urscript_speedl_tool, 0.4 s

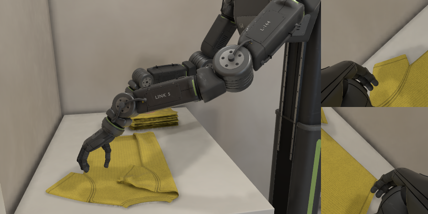R -169 392 1126, 0 100 0, -99 0 -17, 40, tips 12 13 105, 18 66 105, 3 66 105, -10 66 102, -23 68 92. L -192 392 768, -1 100 1, 99 0 16, 40, tips 12 -13 105, 18 -66 105, 3 -66 105, -10 -66 102, -23 -68 92. Base. Camera 464, -1 28 96, 100 2 0

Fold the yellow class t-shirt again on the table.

speedl(in_tool([0.000, -0.005, -0.003, 0.00, 0.00, 0.00]), a=5) # right
rq_move(129) # right
set_thumb([0.000, 0.000, 0.000]) # right
set_index([0.000, 0.000, 0.000]) # right
set_middle([0.000, 0.000, 0.000]) # right
set_ring([0.000, 0.000, 0.000]) # right
set_little([0.000, 0.000, 0.000]) # right
speedl(in_tool([0.000, 0.006, -0.004, 0.00, 0.00, 0.00]), a=5) # left
rq_move(129) # left
set_thumb([0.000, 0.000, 0.000]) # left
set_index([0.000, 0.000, 0.000]) # left
set_middle([0.000, 0.000, 0.000]) # left
set_ring([0.000, 0.000, 0.000]) # left
set_little([0.000, 0.000, 0.000]) # left
set_base([0.068, 0.000, 0.000])
